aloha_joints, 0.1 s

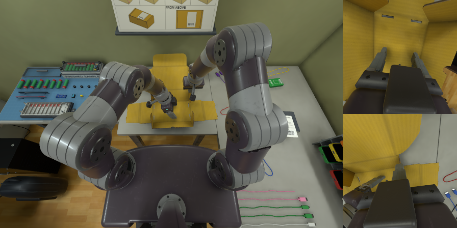R joints -13 23 25 103 -13 13 22, 479 -102 895, 29 1 -96, 7 -100 0, 0. L joints -21 10 72 69 43 28 -107, 389 -12 819, 0 -34 -94, -100 0 0, 70. Torso joints 680. Base. Head 0 63. Camera 2 1 1536, 45 0 -89, 0 -100 0
[-0.362, 0.172, 1.257, 1.204, 0.745, 0.494, -1.867, 0.74, -0.230, 0.406, 0.436, 1.796, -0.232, 0.222, 0.384, 0.00, 0.680, 0.000, 0.000, 0.000, 0.002, 1.100]

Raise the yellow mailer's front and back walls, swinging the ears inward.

[-0.367, 0.185, 1.274, 1.189, 0.765, 0.478, -1.883, 0.75, -0.238, 0.364, 0.495, 1.854, -0.288, 0.176, 0.457, 0.00, 0.678, 0.000, 0.000, 0.000, 0.004, 1.098]
